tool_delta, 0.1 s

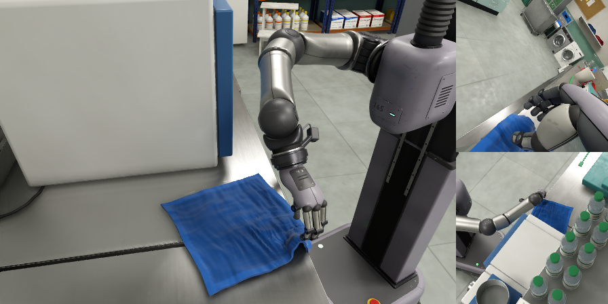R 142 487 435, 0 100 -5, 44 -5 -90, 36, tips 11 15 104, 20 62 107, 3 64 106, -11 63 103. Camera 1437, 0 60 80, 100 0 0

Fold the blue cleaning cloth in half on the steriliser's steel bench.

R492508503500501505502t501499500i499502500m500500500r500501500
